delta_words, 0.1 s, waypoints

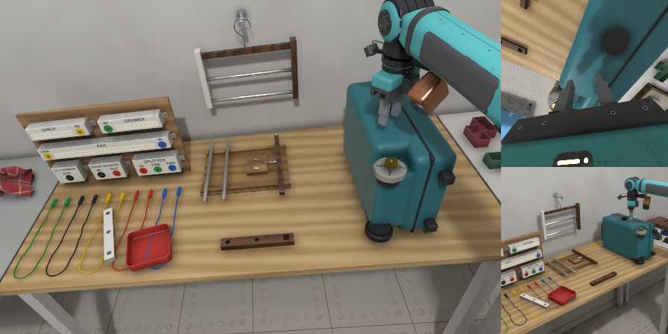R 268 491 696, 0 100 0, 77 0 63, 38. Camera 1570, -8 66 75, 99 12 0

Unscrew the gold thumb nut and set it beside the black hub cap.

R left 18 down 7 near 88 cw 4
